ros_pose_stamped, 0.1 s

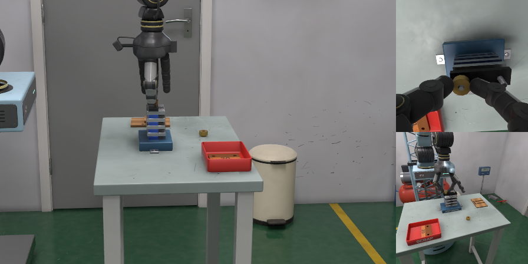R 493 72 142, 0 0 -100, 17 99 0, 19, tips 0 -23 175, 30 101 174, 0 20 177, -30 106 170. Camera 361 -1657 533, 14 95 -27, 99 -14 1
pose: {position: {x: 0.4931, y: 0.0717, z: 0.1425}, orientation: {x: 0.087, y: 0.996, z: 0.002, w: 0.001}}
gripper: {position: 0.0192}
thumb: {thumb_x: 0.0000, thumb_y: -0.0228, thumb_z: 0.1752}
index: {index_x: 0.0303, index_y: 0.1010, index_z: 0.1735}
middle: {middle_x: 0.0000, middle_y: 0.0197, middle_z: 0.1774}
ring: {ring_x: -0.0303, ring_y: 0.1065, ring_z: 0.1704}

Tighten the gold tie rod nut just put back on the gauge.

pose: {position: {x: 0.4933, y: 0.0708, z: 0.1423}, orientation: {x: 0.271, y: 0.963, z: 0.001, w: 0.001}}
gripper: {position: 0.0043}
thumb: {thumb_x: 0.0000, thumb_y: -0.0138, thumb_z: 0.1727}
index: {index_x: 0.0303, index_y: 0.0960, index_z: 0.1755}
middle: {middle_x: 0.0000, middle_y: 0.0048, middle_z: 0.1715}
ring: {ring_x: -0.0303, ring_y: 0.0985, ring_z: 0.1754}
